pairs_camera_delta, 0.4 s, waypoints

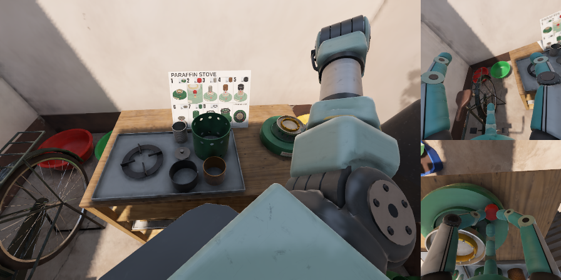R 464 -17 768, 1 66 75, -49 66 -58, 24, tips 0 -19 146, 16 11 147, -18 10 147. L -523 18 147, -23 -46 86, 96 -23 14, 142, tips 0 82 147, 71 -41 147, -71 -41 147. Base. Head -38 49. Camera 1516, 0 -66 -75

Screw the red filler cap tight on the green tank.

R: position x=+0 y=-9 z=-11 rotation rx=-0.1 ry=-24.4 rz=-27.5 grip=+16 thumb thumb_x=+0 thumb_y=-9 thumb_z=+0 index index_x=+8 index_y=+3 index_z=+0 middle middle_x=-7 middle_y=+4 middle_z=+0 | L: position x=+0 y=+0 z=+0 | base forward=+0 left=+0 turn_left=+0.0 | head pan=+0.1 tilt=+0.0
